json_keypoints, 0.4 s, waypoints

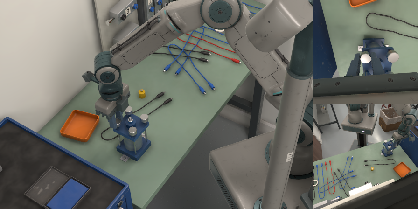R 348 447 144, 0 0 -100, 62 -78 0, 23. Base. Camera -678 629 1336, 65 -20 -74, -34 -94 -5
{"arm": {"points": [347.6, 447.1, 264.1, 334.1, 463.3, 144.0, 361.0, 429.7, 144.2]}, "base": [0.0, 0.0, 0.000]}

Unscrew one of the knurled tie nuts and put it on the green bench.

{"arm": {"points": [348.6, 446.3, 265.0, 337.5, 444.4, 145.1, 357.6, 446.6, 144.9]}}
